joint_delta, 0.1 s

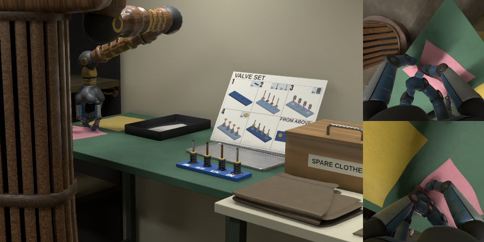R joints 24 92 -114 101 87 -66 -63, 637 -35 859, 1 0 -100, -77 64 -1, 0, tips 0 35 115, 20 0 179, 0 -7 139, -20 0 179. L joints 43 78 -102 130 73 -88 -41, 486 96 904, 0 0 -100, 64 77 0, 0, tips 0 9 178, 37 0 179, 0 -11 178, 26 0 114. Torso joints 336. Base. Camera -1744 -708 1377, 97 11 -20, 12 -99 0

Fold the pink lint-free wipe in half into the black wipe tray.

R501501501502501499501500t500499506i500500500m500494491r500500500 L499502504501504498501500t500497499i500500500m500505498r500500500 B500500500
